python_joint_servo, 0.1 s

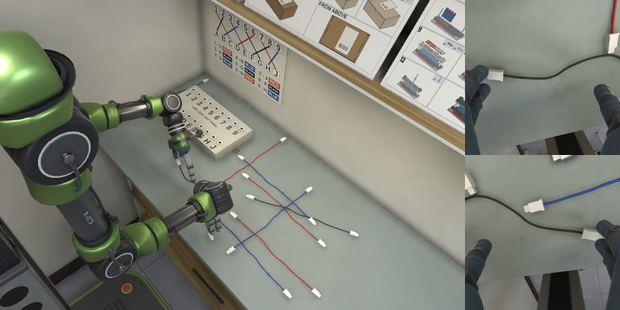R joints -3 -5 81 50 -69 90, 435 -105 53, 3 14 -99, -22 -97 -14, 122, tips 0 -70 145, 12 69 147, -12 70 146. L joints -4 15 58 47 -85 70, 503 96 53, -3 -13 -99, -24 -96 14, 123, tips 0 71 145, 12 -69 147, -12 -69 147. Torso joints 817. Base. Camera 10 -735 1218, 43 49 -76, 76 -65 0
right.servo_j([-0.048, -0.079, 1.411, 0.878, -1.212, 1.563])
right.gripper.move(0.122)
right.move_thumb(0.000, -0.070, 0.145)
right.move_index(0.012, 0.069, 0.147)
right.move_middle(-0.012, 0.070, 0.146)
left.servo_j([-0.061, 0.254, 1.008, 0.821, -1.492, 1.218])
left.gripper.move(0.123)
left.move_thumb(0.000, 0.071, 0.145)
left.move_index(0.012, -0.069, 0.147)
left.move_middle(-0.012, -0.069, 0.147)
torso.move(0.817)
base.move(0.000, 0.000, 0.000)

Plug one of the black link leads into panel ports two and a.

right.servo_j([-0.061, -0.084, 1.412, 0.874, -1.173, 1.598])
right.move_thumb(0.000, -0.070, 0.146)
right.move_middle(-0.012, 0.069, 0.146)
left.servo_j([-0.067, 0.258, 0.995, 0.818, -1.505, 1.196])
left.gripper.move(0.122)
